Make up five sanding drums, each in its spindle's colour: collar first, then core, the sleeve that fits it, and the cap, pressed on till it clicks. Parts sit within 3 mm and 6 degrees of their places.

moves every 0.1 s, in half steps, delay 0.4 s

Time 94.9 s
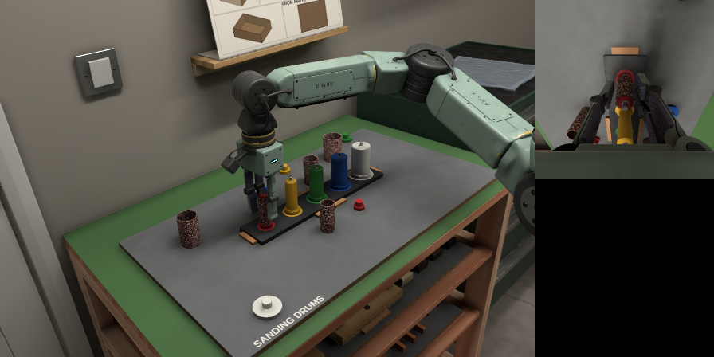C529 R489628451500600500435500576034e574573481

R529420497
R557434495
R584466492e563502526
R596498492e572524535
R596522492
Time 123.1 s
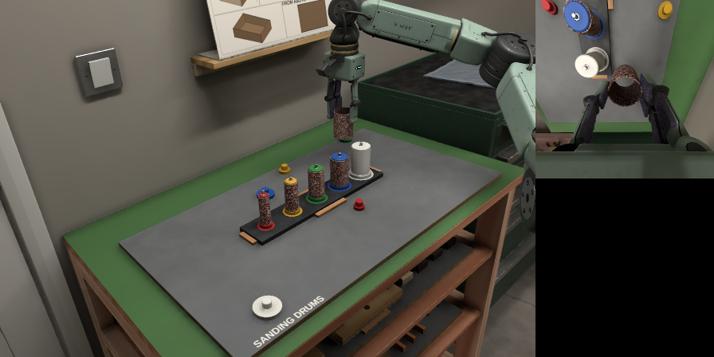C529 R540604516500600501436499576048e620571487

R509520479
R503520492
hold
R500506500
hold
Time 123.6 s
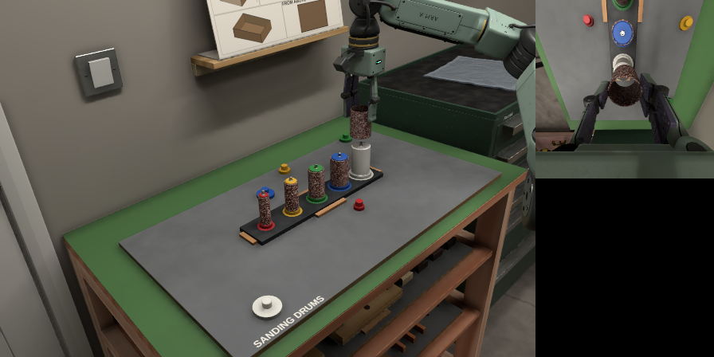C529 R547599501500600501436499576048e630567483

R500500500
R500500500
R500504500
R500512500
R500518500
R500522500
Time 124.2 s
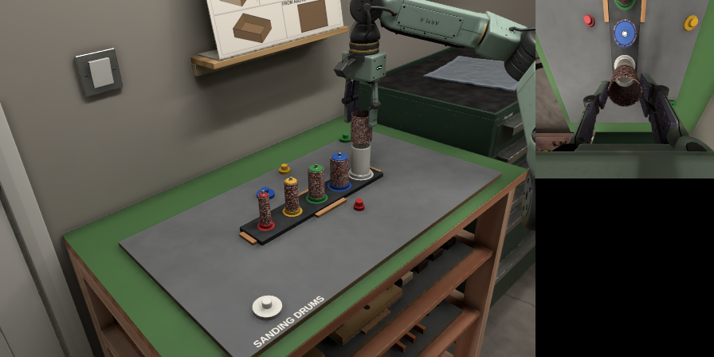C529 R547602501500600500436500576048e631569484

R500528500
R500532500
R500536500
R500540500
R500542500
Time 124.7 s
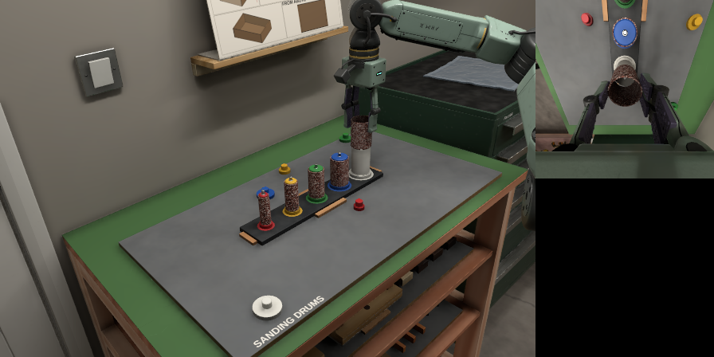C529 R547606501500600501436500576048e632570484

R502542500
R502540502
R500540502
R500540500
R500540500
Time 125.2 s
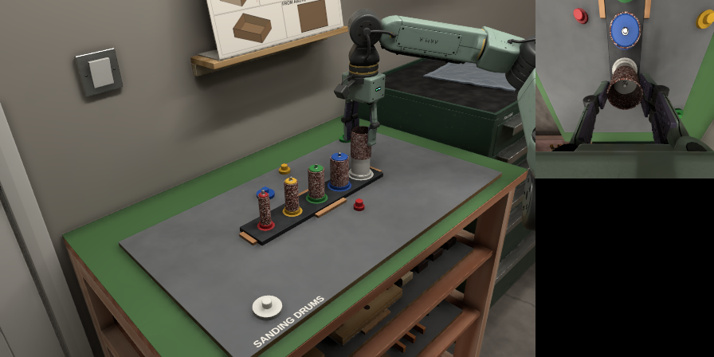C529 R547614501500600501436500576048e633574485

R500532500
R500524500
R500516500
hold
hold
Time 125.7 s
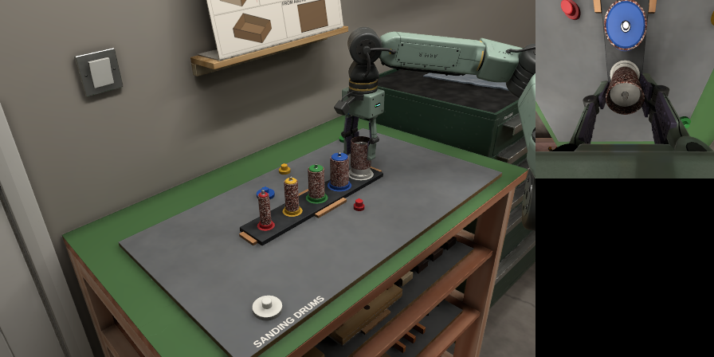C529 R547623501500600501436500576048e635579486

hold
R500510502
R500518502
R500520500
R500518500
hold
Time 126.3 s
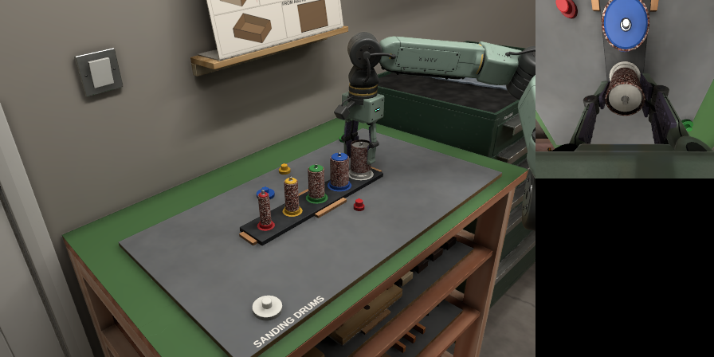C529 R547625501500600501436499576048e635580487

hold
hold
R500504500498500500513
R500500500
hold
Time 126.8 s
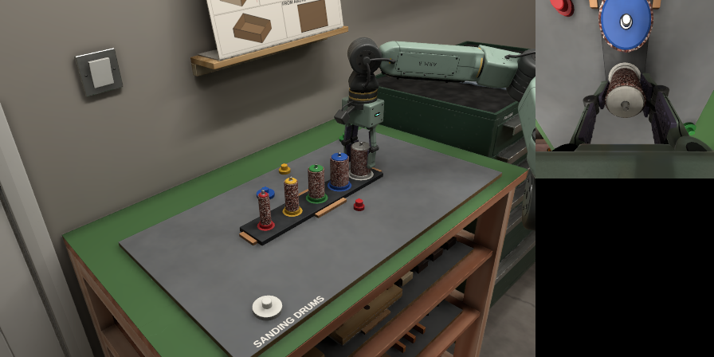C529 R547628501500600501436499576048e635581487

hold
hold
hold
hold
hold
R500486500
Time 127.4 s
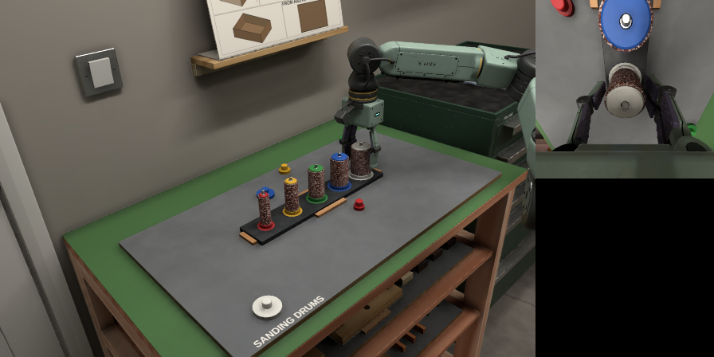C529 R547628501500600500435500576061e635581487

R500468500
R500440500
R499422496500500500464
R494422469
R487436438
R482466413
R480496401
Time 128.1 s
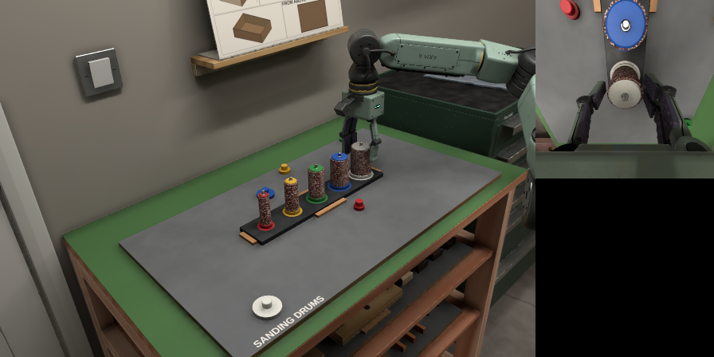C529 R547622501500600500436500576061e634578486

R480522399
R481538405
R485560422
R488574446
R493572473
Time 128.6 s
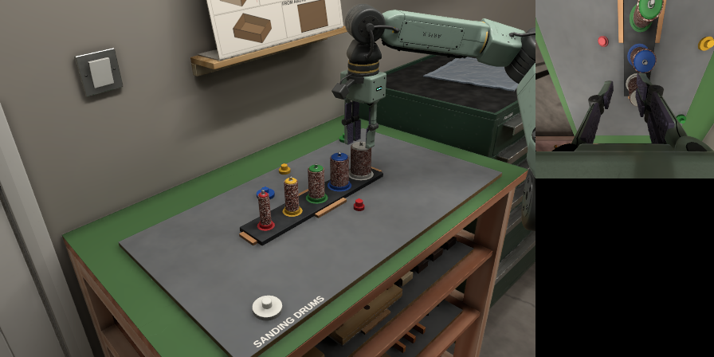C529 R544609484500600500436500576033e631570484

R497562490
R500542498
R502524500
R500512502
hold
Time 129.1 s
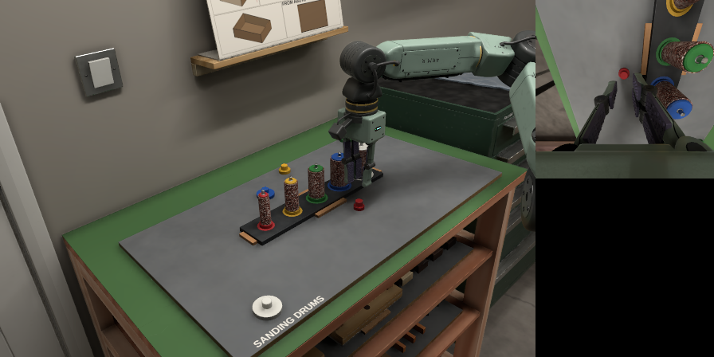C529 R540624467500600500436500576025e628572486

R500500500
hold
hold
hold
R500518500
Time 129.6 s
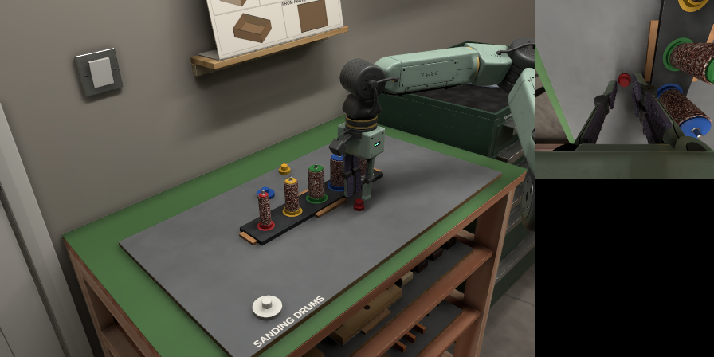C529 R540630467500600500436500576025e628575487

R500534500500500500484
R500532498
R500518500
hold
hold
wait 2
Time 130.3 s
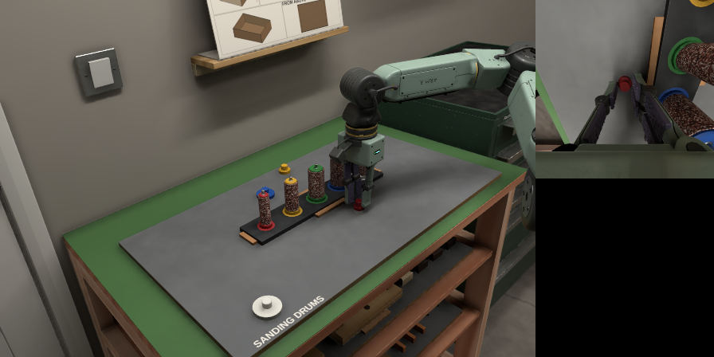C529 R540635467500600500436500576021e628577488

R500486500502500500504
R498468500
R486440496
R469420490
R442420483
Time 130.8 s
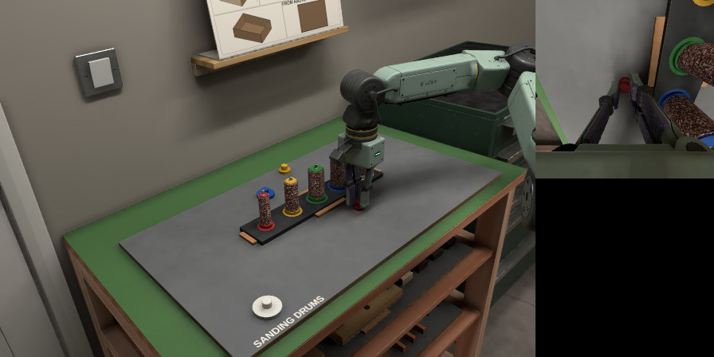C529 R540636467500600500436500576015e628578488

R418430476
R401444470
R397456467e383496498
R395464469e380506493
R395470469
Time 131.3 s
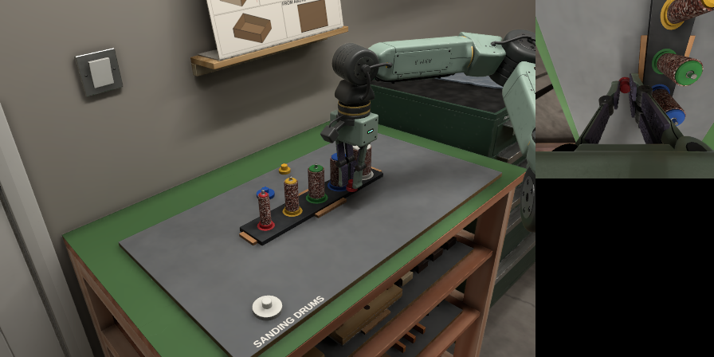C529 R534621465500600500436499577015e621570486

R397472469
R401478470
R420496478
R441512485
R469522492
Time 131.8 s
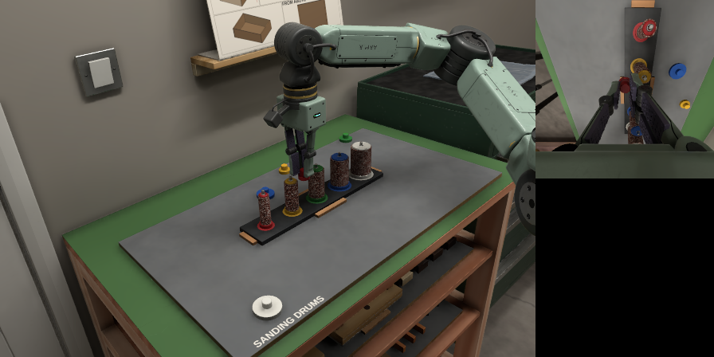C529 R507609457501600500436501576015e591566484

R490522499
R500514500
R502506500
hold
hold
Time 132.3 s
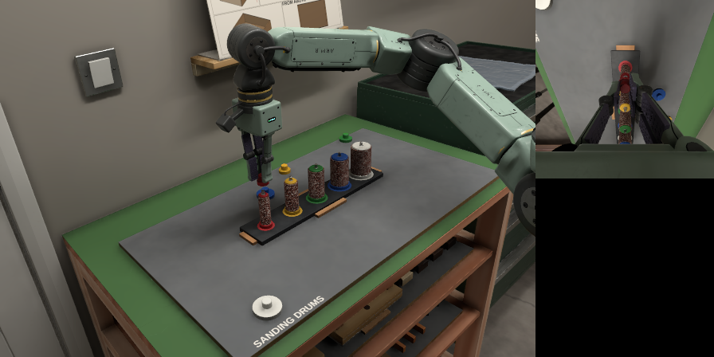C529 R488608451500600500436500576015e573565477

R500504500
R500506500
R500510500
R500512500
R500516500
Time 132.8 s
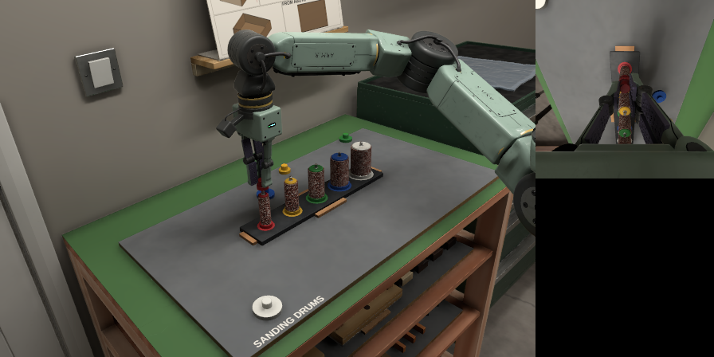C529 R489610451500600500436499576015e573566478

R500518500
R500522500
R500526500
R500532500
R500532502
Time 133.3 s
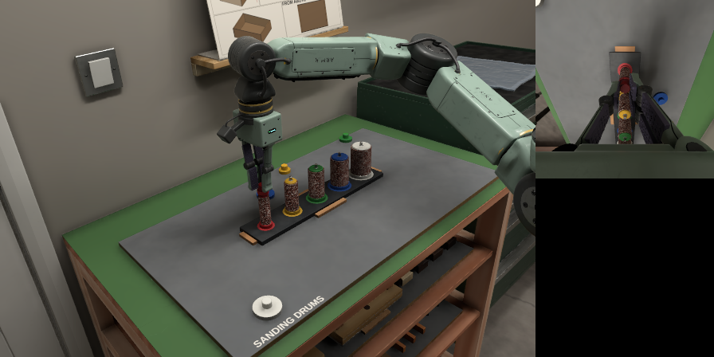C529 R488613451500600500436499576015e573568478

R500532502
hold
hold
R500516500
R500502500
R500498500498500498500
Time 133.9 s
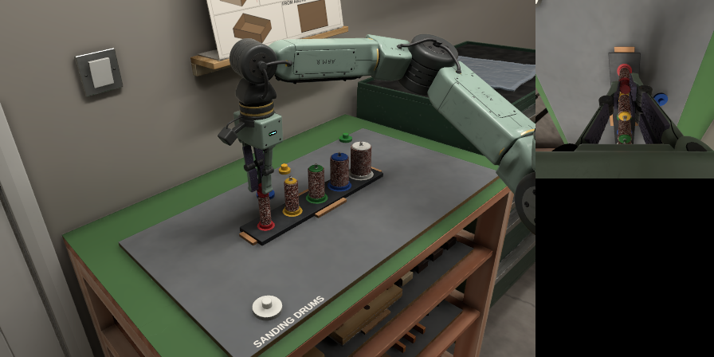C529 R488614451499600501436499576015e573568479

hold
hold
R500498500500500498513
hold
hold
hold
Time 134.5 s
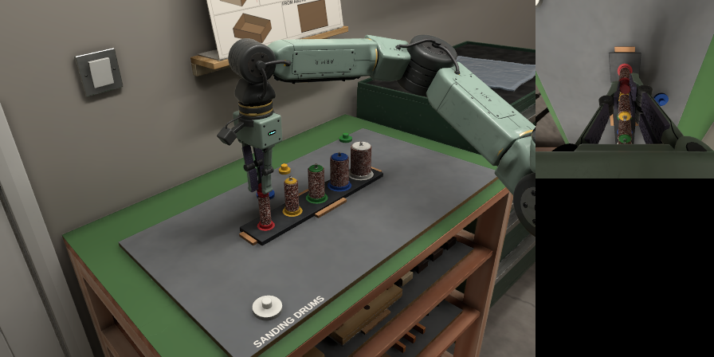C529 R488614451500600500436500576015e573568478

hold
hold
R502486502
R503474508
R506470535
R512478566
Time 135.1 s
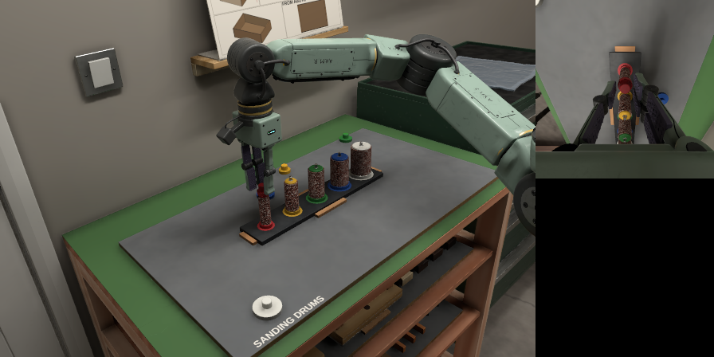C529 R488613451500600500436500576028e573568478

R515498589
R518518597
R518528601
R518528603
R520528603
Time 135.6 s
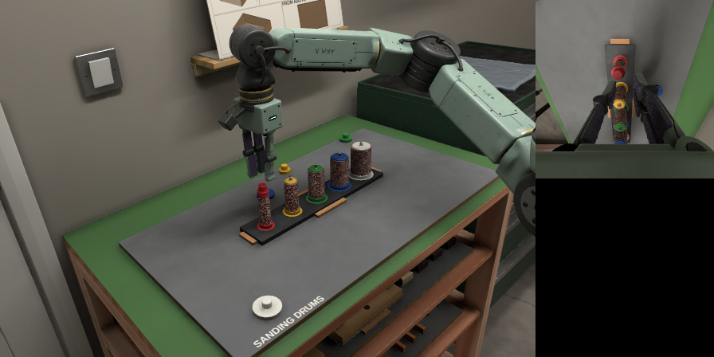C529 R490608459500600500436500577028e575566479

R520528601
R520528603
R518528599
R517532593
R516538587
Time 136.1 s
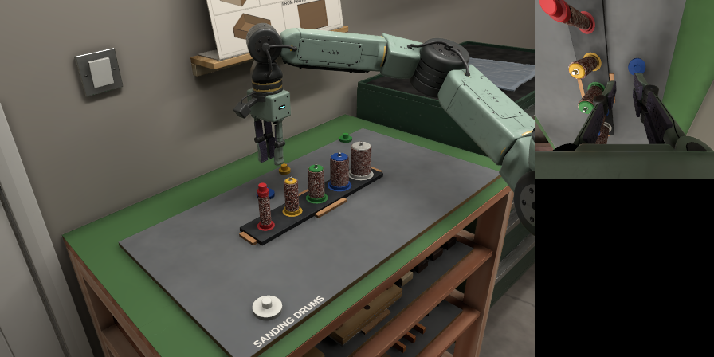C529 R495615488501600500436501576028e584573485

R511544562
R505544539
R502536518
R501524506
R500512500
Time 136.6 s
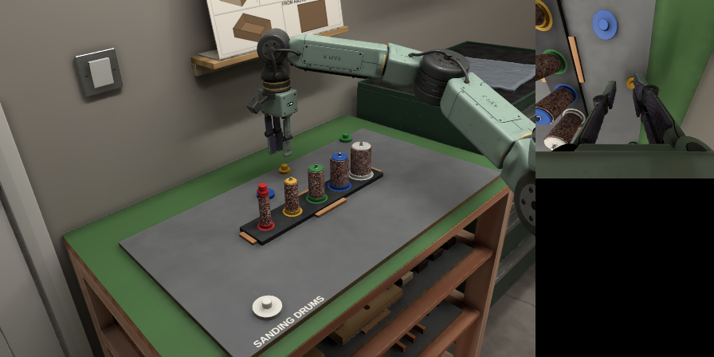C529 R500623512501600499436501577028e584579487

hold
hold
hold
R500518498
R502534498500500502481
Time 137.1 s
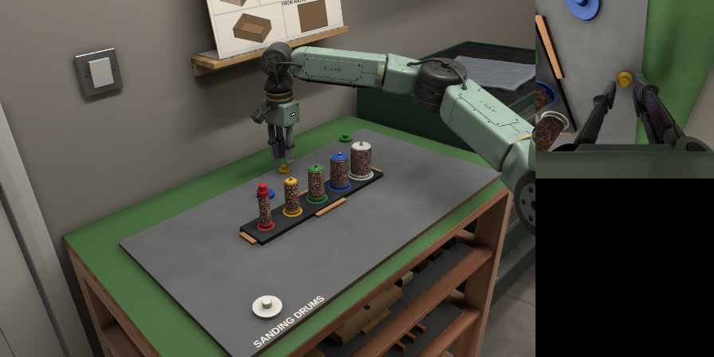C529 R500631516501600500436500576028e585582488

R502532498
R500516500
hold
R500502500
hold
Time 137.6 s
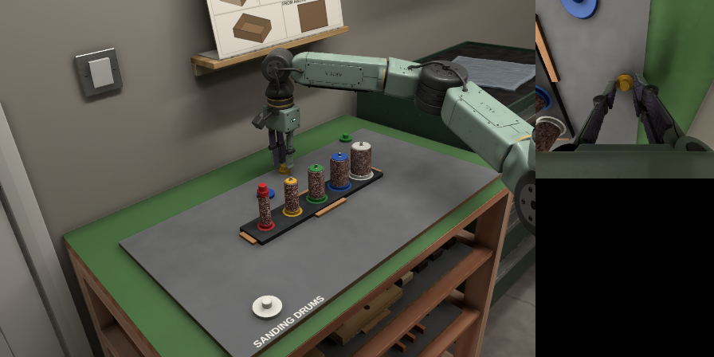C529 R501635516500600500436500577023e586585489

hold
R500502500500500498504
hold
hold
R500490496
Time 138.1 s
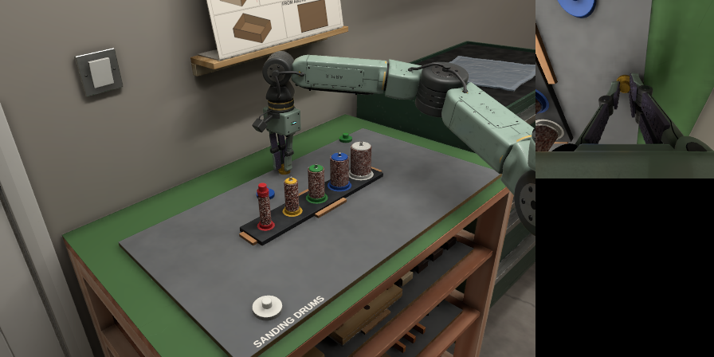C529 R500636515500600500436500576015e586585489

R501474490
R502456468
R503446442
R503440424
R505440412
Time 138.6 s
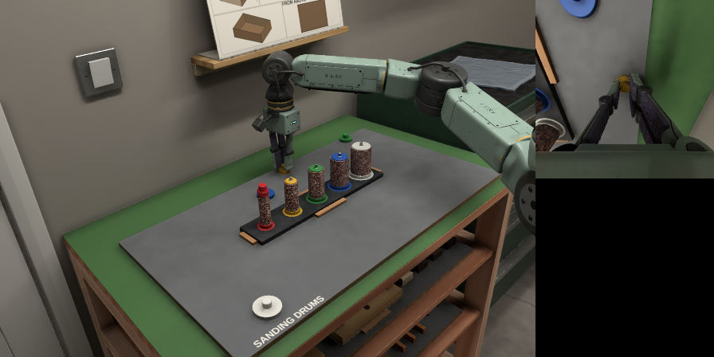C529 R501635515501600500436500577015e586584489

R505446410
R506448406
R504450406498500500500
R504450404
R506458406
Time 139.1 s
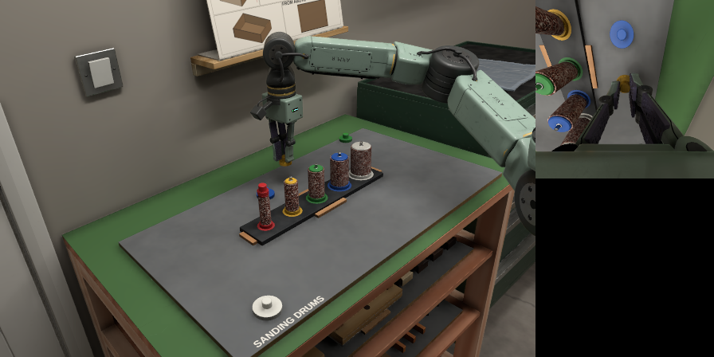C529 R501620497500600501436499576015e589576487

R505466412
R503486430
R502504450
R501516474
R499518492
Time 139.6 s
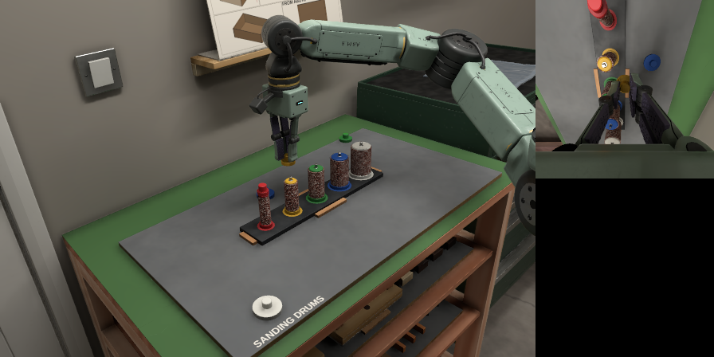C529 R503608473500600501435499576015e590568484

R500512500
hold
R500500500
hold
hold
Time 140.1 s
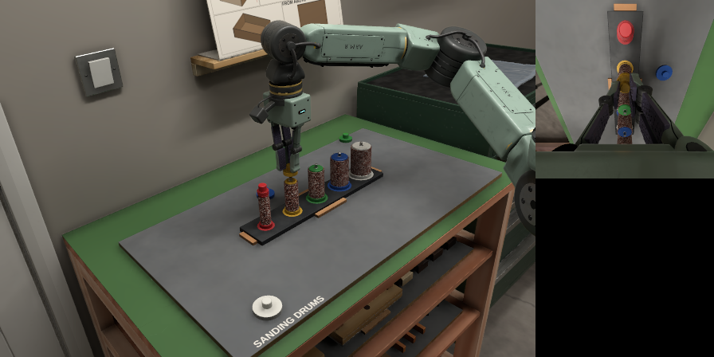C529 R503610464500600500435500576015e589567483

R500504500
R500506500
R500510502
R500512502
R500516500
R500518500
R500524500
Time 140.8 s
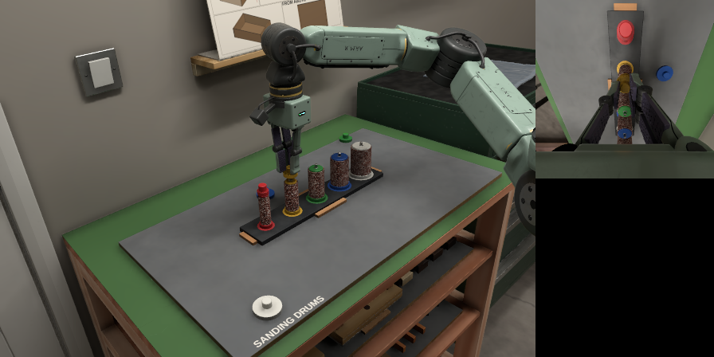C529 R503611464500600500435500576015e589567484

R502530500
R500534500
R500534502
hold
hold
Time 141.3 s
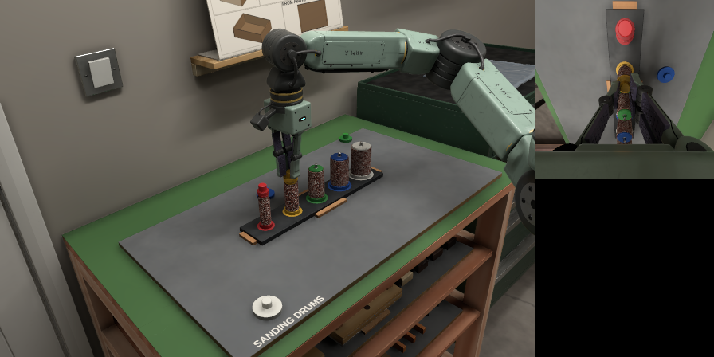C529 R503613464500600500436499576015e590568484

R500518502
R500502502
R500498502
hold
hold
